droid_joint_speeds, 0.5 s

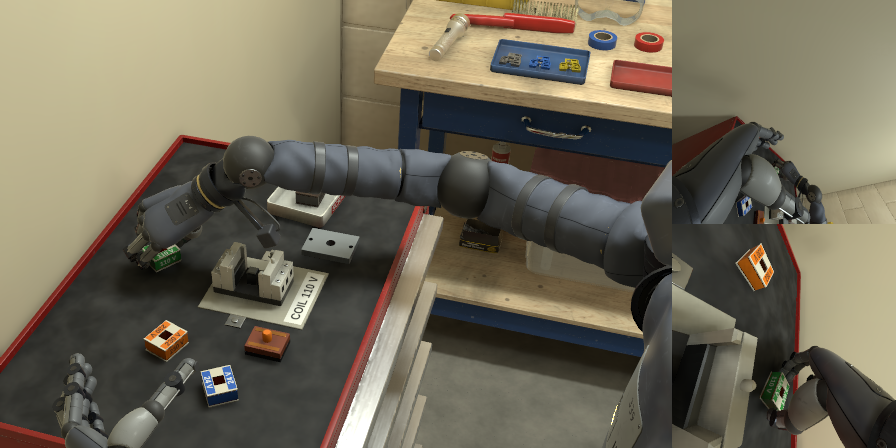R joints 81 28 -67 56 67 -51 -43, 796 -228 22, 48 -33 -82, 56 83 0, 47, tips 15 15 125, 23 77 125, 7 77 126, -10 40 66, -21 40 59. L joints 45 50 -17 105 95 -42 84, 593 192 254, 12 -98 16, -97 -8 21, 96, tips 15 12 123, 21 -106 124, 4 -106 125, -13 -107 122, -28 -104 102. Torso joints 643. Camera 217 728 918, 24 -75 -61, -95 -30 0

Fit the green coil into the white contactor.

[-0.01, 0.00, 0.00, -0.01, 0.00, 0.01, -0.01, 0.72, 0.000, 0.018, -0.004, 0.000, -0.011, -0.002, 0.000, -0.015, -0.003, 0.000, 0.000, 0.000, 0.000, 0.000, 0.000, 0.00, 0.00, 0.00, 0.00, 0.00, 0.00, 0.00, 0.00, 0.000, 0.000, 0.000, 0.000, 0.000, 0.000, 0.000, 0.000, 0.000, 0.000, 0.000, 0.000, 0.000, 0.000, 0.000, 0.000]
